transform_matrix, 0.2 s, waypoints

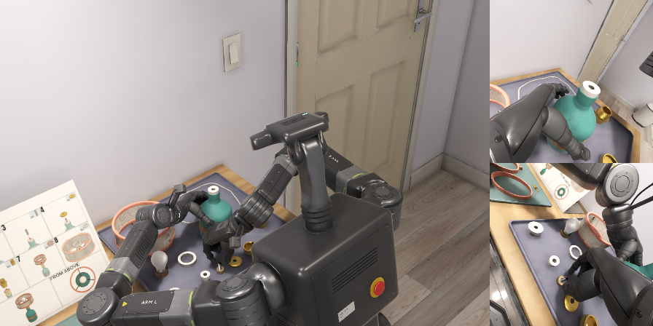R 376 64 798, 0 0 -100, 87 50 0, 10, tips 15 29 124, 15 65 125, 6 44 74, -10 40 66, -21 39 59. L 500 -20 844, -41 -71 -57, -86 51 0, 96, tips 15 20 119, 21 -113 120, 4 -114 121, -13 -116 116, -28 -111 97. Base. Camera -534 694 1910, 63 -51 -58, -65 -76 -3
right matrix: -0.500 0.866 0.004 0.376 0.866 0.500 -0.002 0.064 -0.004 0.003 -1.000 0.798; gripper: 0.010; thumb: 0.015 0.029 0.124; index: 0.015 0.065 0.125; middle: 0.006 0.044 0.074; ring: -0.010 0.040 0.066; little: -0.021 0.039 0.059
left matrix: -0.290 -0.863 -0.414 0.500 -0.493 0.505 -0.708 -0.020 0.820 -0.001 -0.572 0.844; gripper: 0.096; thumb: 0.015 0.020 0.119; index: 0.021 -0.113 0.120; middle: 0.004 -0.114 0.121; ring: -0.013 -0.116 0.116; little: -0.028 -0.111 0.097
base: 0.000 0.000 0.000

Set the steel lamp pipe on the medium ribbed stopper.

right matrix: -0.495 0.869 -0.006 0.376 0.869 0.495 0.001 0.064 0.004 -0.005 -1.000 0.790; gripper: 0.004; thumb: 0.015 0.033 0.124; index: 0.016 0.060 0.125; middle: 0.006 0.044 0.073
left matrix: -0.289 -0.863 -0.414 0.494 -0.493 0.505 -0.709 -0.029 0.821 -0.001 -0.572 0.835; thumb: 0.015 0.014 0.122; index: 0.021 -0.108 0.123; middle: 0.004 -0.108 0.124; ring: -0.013 -0.111 0.119; little: -0.028 -0.107 0.100
